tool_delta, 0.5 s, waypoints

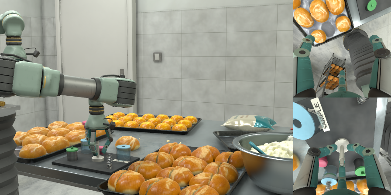R -197 403 1448, 0 100 0, -95 0 -30, 30, tips 0 -23 147, 20 11 147, -20 11 147. L -522 136 1492, 0 100 0, 92 0 -38, 142, tips 0 82 147, 71 -41 147, -71 -41 147. Camera 456, 0 13 99, 100 1 0

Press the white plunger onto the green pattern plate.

R500500510500500500501i500501500m500501500 L500500500
